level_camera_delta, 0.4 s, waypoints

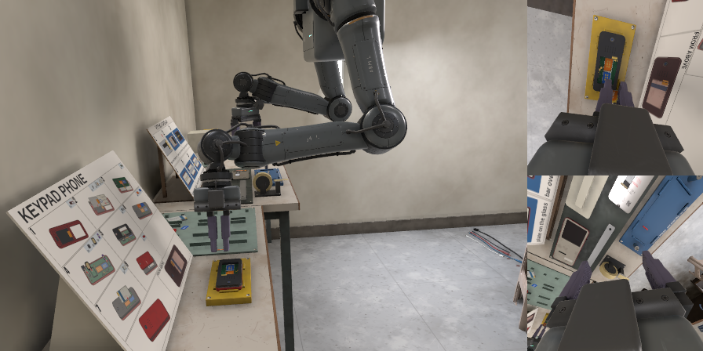R -71 238 1512, 0 100 0, 68 0 73, 94. L -109 347 821, 1 94 -33, -100 -1 -5, 14. Base. Camera 1213, -1 24 97, 100 5 0

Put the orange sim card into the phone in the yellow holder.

R500500500500500500500 L520511450482501499498 B500500500
